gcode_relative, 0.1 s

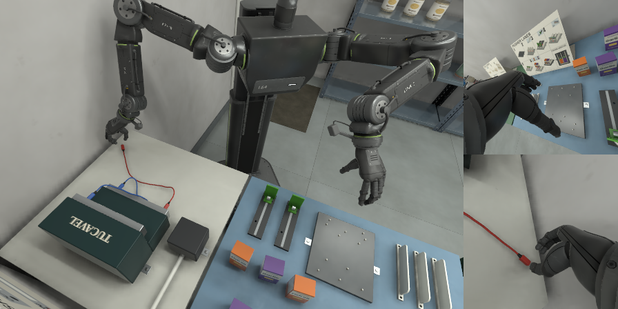R 56 -623 58, -14 -2 -99, 16 -99 -1, 26, tips 12 20 104, 20 59 105, 5 59 105, -8 34 56, -18 33 50. L 567 42 283, 0 0 -100, -100 0 0, 81, tips 13 10 103, 18 -89 104, 3 -90 105, -11 -90 102, -24 -88 86. Base. Camera 821 -383 800, -62 20 -76, 24 97 6

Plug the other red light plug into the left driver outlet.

T1 G91 G1 X-0.1 Y0.1 Z-12.0 A0.0 B0.0 C0.0 S26.7
